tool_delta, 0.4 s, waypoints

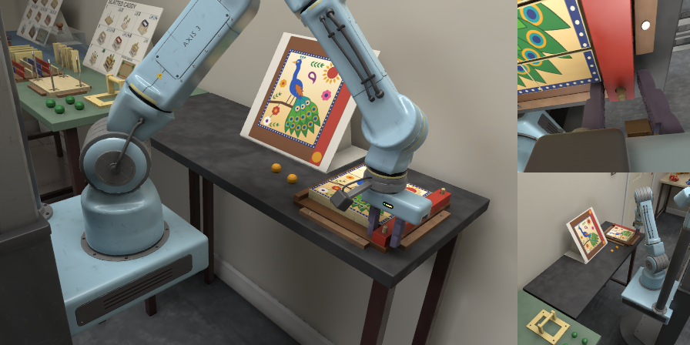R 222 415 630, 1 100 1, 69 0 -73, 34. Base. Camera 443, 2 45 90, 100 -4 0

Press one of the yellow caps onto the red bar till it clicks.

R504482467500500500500 B500501500
